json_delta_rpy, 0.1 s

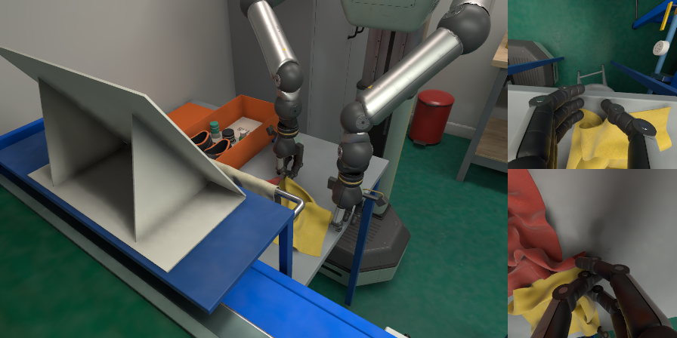R 566 -62 46, 0 0 -100, -97 25 0, 0, tips 0 8 141, 23 -14 138, 0 19 151, -23 -13 139. L 632 155 18, 0 -2 -100, 100 0 0, 24, tips 0 22 145, 23 -20 146, 0 -20 146, -23 -20 147. Base. Camera 1274 372 711, -62 -49 -61, -59 80 -5

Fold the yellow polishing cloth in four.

{"right": {"position": {"x": -0.1, "y": -0.8, "z": -0.1}}}
